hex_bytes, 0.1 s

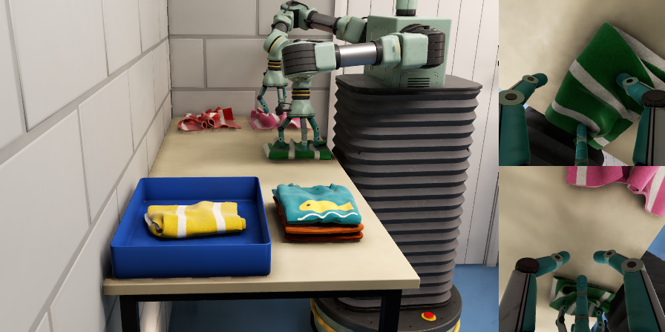R 98 397 1871, 0 100 0, 99 0 -17, 43, tips 0 -29 146, 25 14 147, -26 15 147. L 173 462 1629, 1 99 -17, -90 9 42, 116, tips 0 66 147, 57 -33 147, -57 -33 147. Base. Camera 506, 0 31 95, 100 -1 0

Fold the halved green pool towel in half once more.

800800800800800800B338008008008008008008008008007BD82B7F78008008002F4800800800800800800800800800800800800
